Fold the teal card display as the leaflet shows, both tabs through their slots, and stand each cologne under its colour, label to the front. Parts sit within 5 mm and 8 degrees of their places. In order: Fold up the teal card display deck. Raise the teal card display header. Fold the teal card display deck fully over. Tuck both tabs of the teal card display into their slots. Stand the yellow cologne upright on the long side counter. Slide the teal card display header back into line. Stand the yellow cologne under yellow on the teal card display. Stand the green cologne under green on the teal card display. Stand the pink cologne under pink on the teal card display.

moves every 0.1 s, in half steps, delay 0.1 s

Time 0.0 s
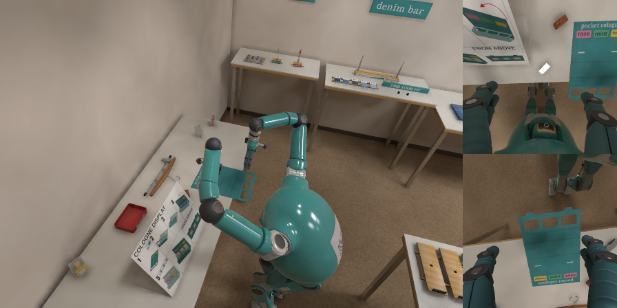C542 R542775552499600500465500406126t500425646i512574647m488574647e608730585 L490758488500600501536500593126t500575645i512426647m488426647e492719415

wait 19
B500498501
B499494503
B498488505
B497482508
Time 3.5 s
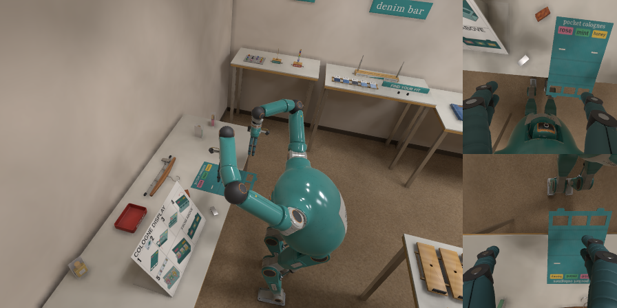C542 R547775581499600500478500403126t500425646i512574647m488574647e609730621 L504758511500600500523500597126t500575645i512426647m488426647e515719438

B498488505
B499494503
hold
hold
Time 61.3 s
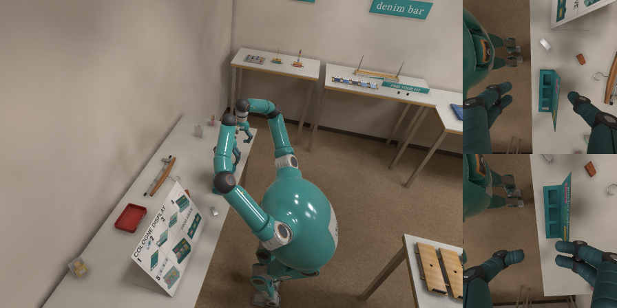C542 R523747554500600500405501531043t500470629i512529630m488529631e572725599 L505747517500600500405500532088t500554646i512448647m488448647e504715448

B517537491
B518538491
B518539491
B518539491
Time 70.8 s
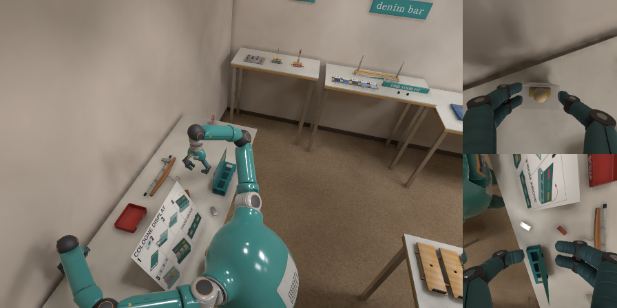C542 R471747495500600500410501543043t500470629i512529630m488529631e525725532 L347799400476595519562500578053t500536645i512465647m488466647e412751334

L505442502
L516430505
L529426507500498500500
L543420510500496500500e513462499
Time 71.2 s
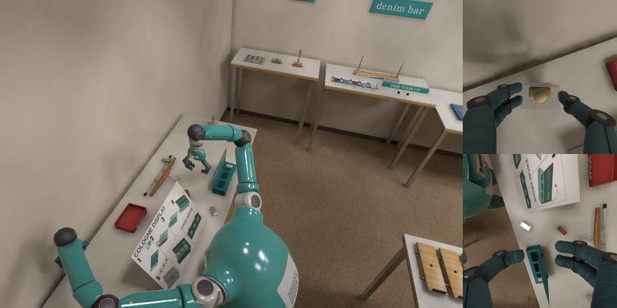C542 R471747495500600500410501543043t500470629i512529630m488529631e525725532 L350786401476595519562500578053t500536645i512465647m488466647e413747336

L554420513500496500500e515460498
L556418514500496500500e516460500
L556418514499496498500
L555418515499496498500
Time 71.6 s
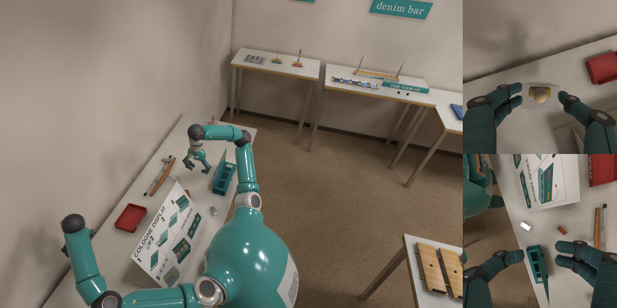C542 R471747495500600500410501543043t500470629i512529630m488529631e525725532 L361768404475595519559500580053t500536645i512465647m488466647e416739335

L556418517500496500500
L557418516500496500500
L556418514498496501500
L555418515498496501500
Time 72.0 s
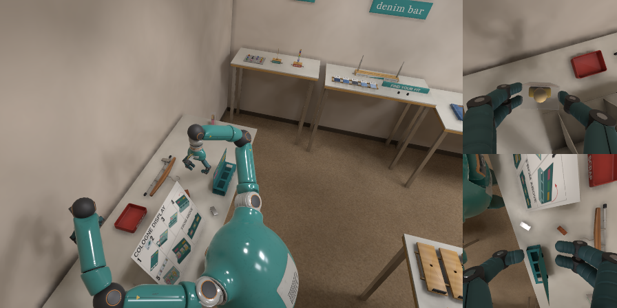C542 R471747495500600500410501543043t500470629i512529630m488529631e525725532 L373750407474595518557500582053t500536645i512465647m488466647e419731338

L553420516499496498500
L552422514499496498500e523456528
L548430512500496500500e524458526
L535448510e518470520
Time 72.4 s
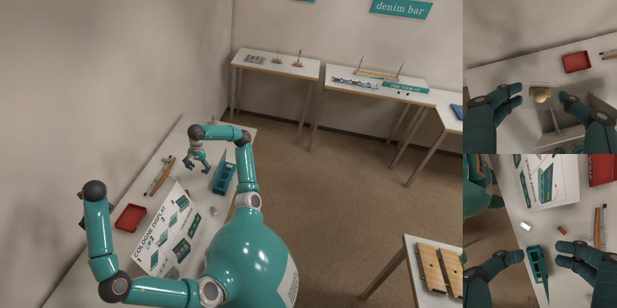C542 R471747495500600500410501543043t500470629i512529630m488529631e525725532 L385733411474595516554500584053t500536645i512465647m488466647e423722344

L520468507
L509484504
hold
hold
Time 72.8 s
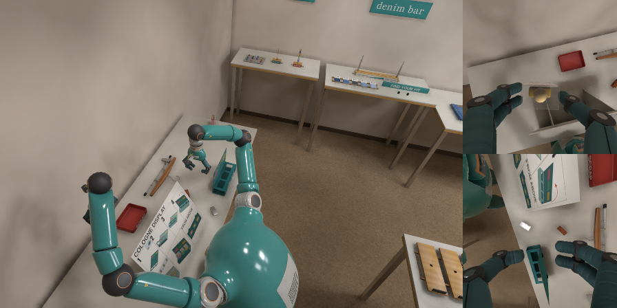C542 R471747495500600500410501543043t500470629i512529630m488529631e525724533 L389727412474595516554500584053t500536645i512465647m488466647e426718347

hold
B500499500
B499497501
B498495502
B498494502
B498492503
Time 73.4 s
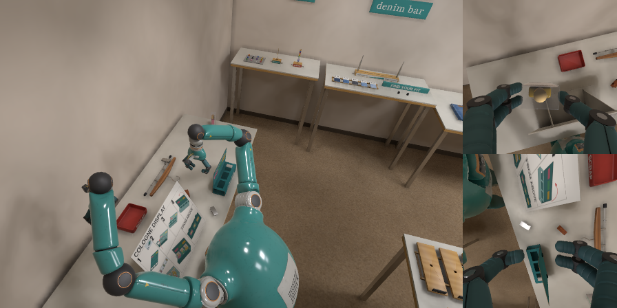C542 R472747496500600500410501543043t500470629i512529630m488529631e526724533 L389727412474595516554500584053t500536645i512465647m488466647e427718348

B497490504
B497488505
B496486505
B495484505
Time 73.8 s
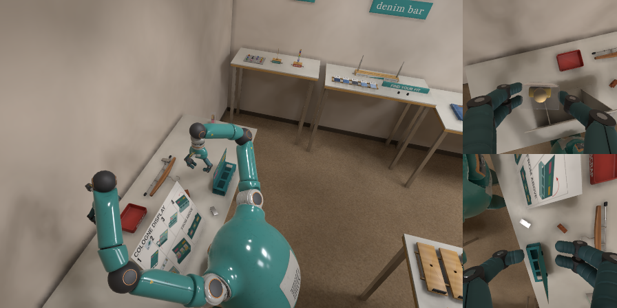C542 R473747499500600500409501542043t500470629i512529630m488529631e527724537 L392727414474595516553500585053t500536645i512465647m488466647e430718350

B495483506
B495481507
B494479507
B494478508
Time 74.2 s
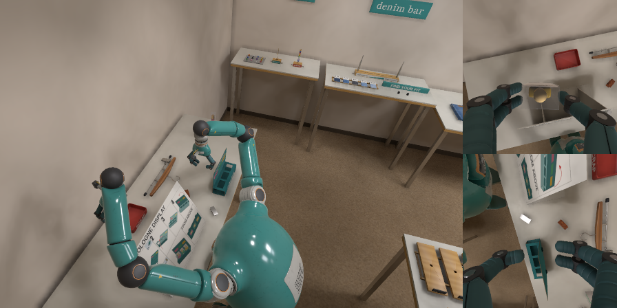C542 R477747504500600500409501541043t500470629i512529630m488529631e529724543 L397727418474595516551500586053t500536645i512465647m488466647e436718354

B493477509
B493475509
B493473509
B492472510
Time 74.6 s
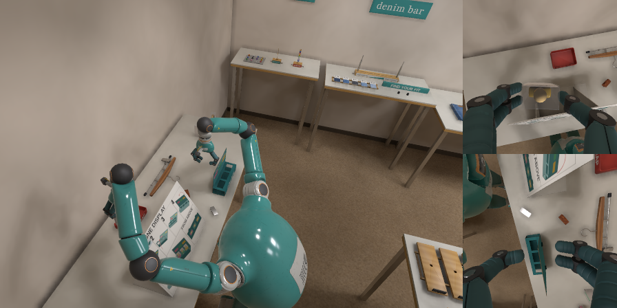C542 R481747511500600500408501538043t500470629i512529630m488529631e532724551 L403727422473595515549500587053t500536645i512465647m488466647e444718360

B491471511
B491469511
B491468511
B491467512
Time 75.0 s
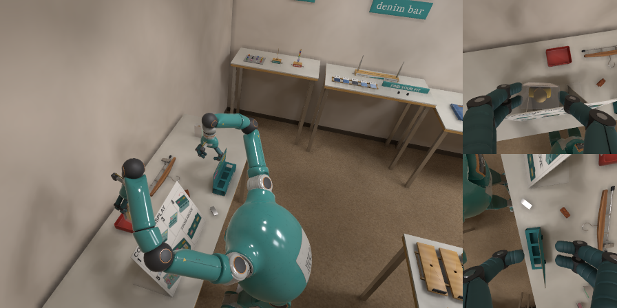C542 R486747519500600500406501535043t500470629i512529630m488529631e536724561 L411727429473595514546500589053t500536645i512465647m488466647e454718368

B491466513
B490465513
B490463513
B490462513
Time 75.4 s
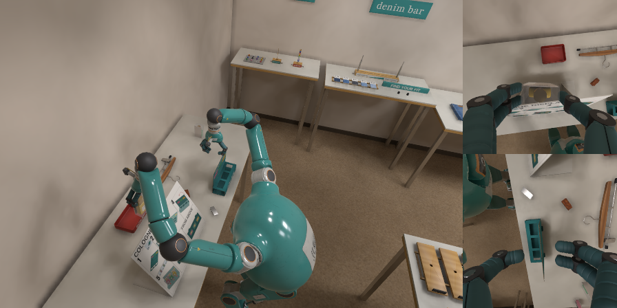C542 R491747530501600500405501532043t500470629i512529630m488529631e539724574 L419727436472595513543500590053t500536645i512465647m488466647e464718377

B489462513
B489462514
B489462514
B489461514
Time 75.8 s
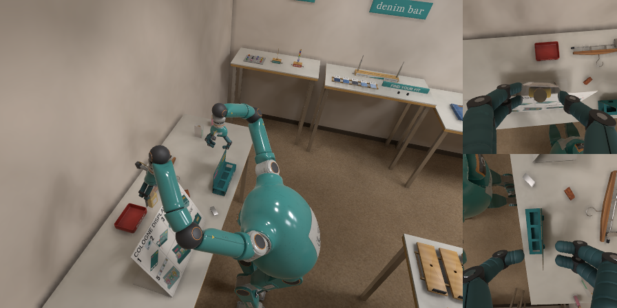C542 R496747542501600500404501528043t500470629i512529630m488529631e543724587 L429727446472595512539500592053t500536645i512465647m488466647e476718388

B489460514
B489459515
B489459515
B489459515
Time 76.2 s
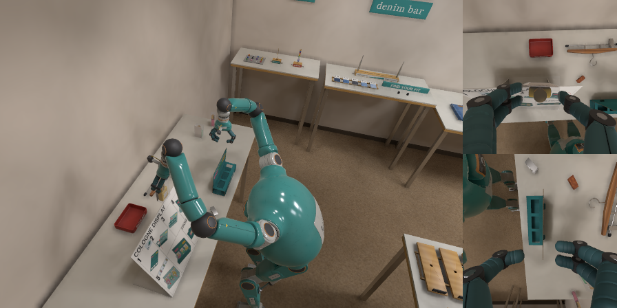C542 R501747555501600500403501523043t500470629i512529630m488529631e546724602 L438727455471595511535500594053t500536645i512465647m488466647e488718400

B488459515
B488459515
B489459515
B489460514
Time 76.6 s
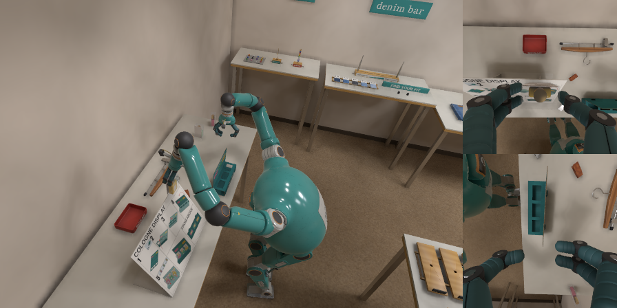C542 R506747568501600500402501519043t500470629i512529630m488529631e548724617 L447727466471595509531500595053t500536645i512465647m488466647e500718413

B489460514
B489460514
B489460514
B489461514
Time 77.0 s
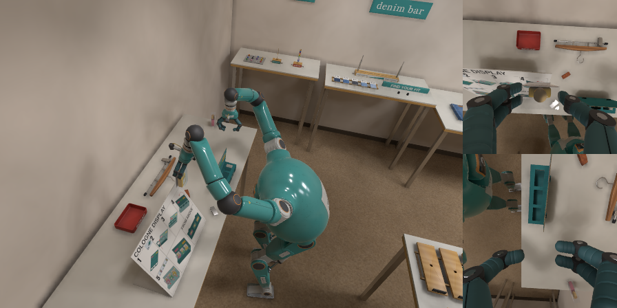C542 R510747581501600500401501515043t500470629i512529630m488529631e550724632 L456727477470595508526500596053t500536645i512465647m488466647e510718426

B489462514
L500500498 B489462514
B490463513
B490464513
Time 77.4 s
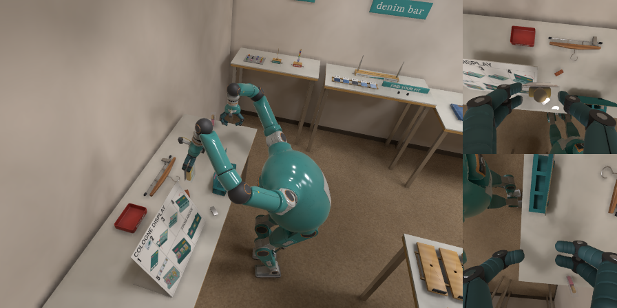C542 R513747594501600500401501510043t500470629i512529630m488529631e551724647 L464727487470595507522500597053t500536645i512465647m488466647e520718439

B490465513
B490466513
B491467512
B491468511
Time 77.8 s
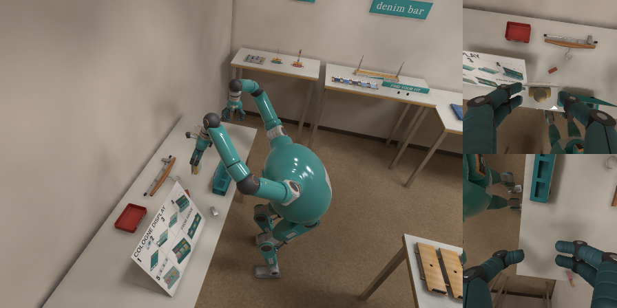C542 R516747606501600500400501506043t500470629i512529630m488529631e551724660 L470727497470595506518500598053t500536645i512465647m488466647e529718451

B491469511
B492470511
B492472510
B492473509
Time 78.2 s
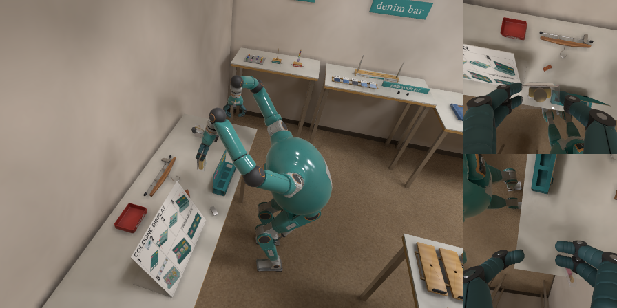C542 R517747616501600500400501503043t500470629i512529630m488529631e551724672 L476727506470595505515500599053t500536645i512465647m488466647e536718462

B493474509
B494476509
B494478508
B494480507
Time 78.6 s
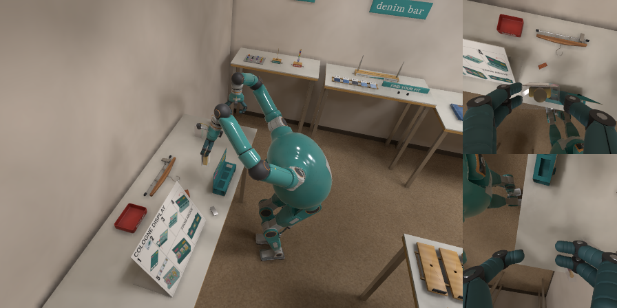C542 R519747625501600500400501500043t500470629i512529630m488529631e551724682 L480727514470595504512500599053t500536645i512465647m488466647e541718472

B494481507
B495483507
B496484506
B496486505
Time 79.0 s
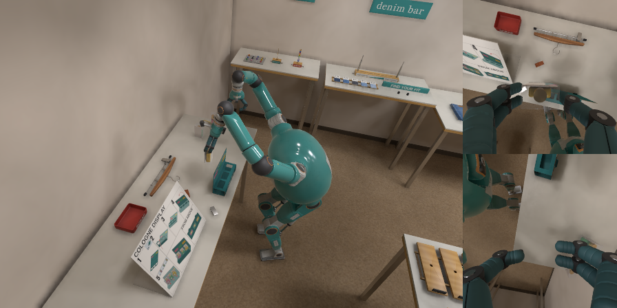C542 R519747632501600500400501498043t500470629i512529630m488529631e550724689 L483727520469595503510500599053t500536645i512465647m488466647e545718478

B496488504
B497490504
B498491503
B498493502
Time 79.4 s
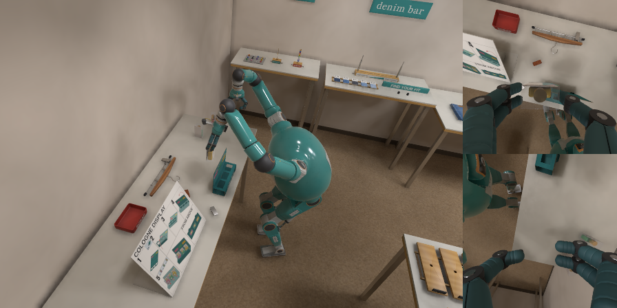C542 R520747636501600500400501497043t500470629i512529630m488529631e550724693 L485727523469595503509500600053t500536645i512465647m488466647e548718483

B498496501
B499498501
hold
hold
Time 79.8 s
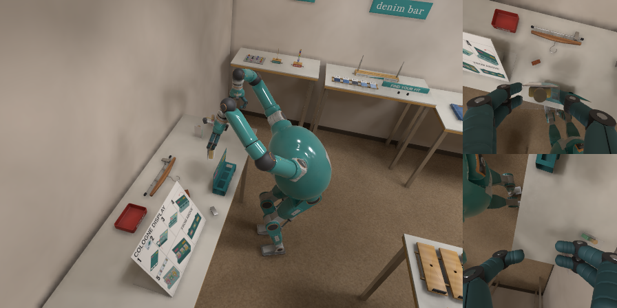C542 R520747638501600500400501496043t500470629i512529630m488529631e550724695 L486727525469595502508500600053t500536645i512465647m488466647e549718485

hold
hold
L502498502
L508500510502502502500
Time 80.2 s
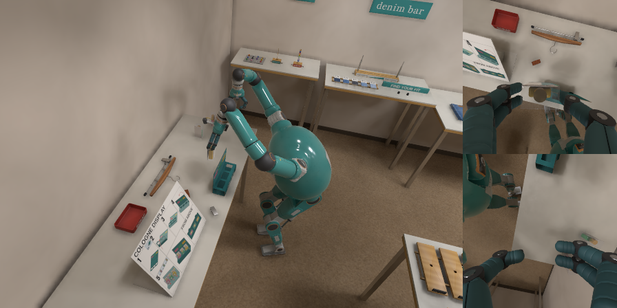C542 R520747637501600500400501496043t500470629i512529630m488529631e550724695 L486727525469595502508500600053t500536645i512465647m488466647e549718485

L519500523502504504500
L535500543504508506500
L550500563508512510500
L558500572510514512500
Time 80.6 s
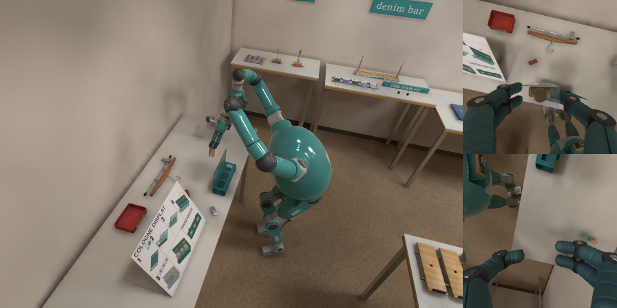C542 R520747637501600500400501496043t500470629i512529630m488529631e550724695 L490727530467594505512499599053t500536645i512465647m488466647e550718484

L560502576510514512500
L562506578510514510500
L560514576510514510500
L552536569508512508500e506500494
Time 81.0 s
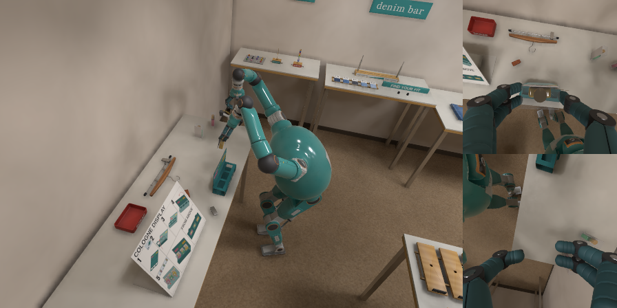C542 R520747637501600500400501496043t500470629i512529630m488529631e550724695 L503727547459590516522493597053t500536645i512465647m488466647e552717481

L544562557506508504500e502506490
L531582539504504502500e496516486
L521592525e492524484
L517596520e488526486
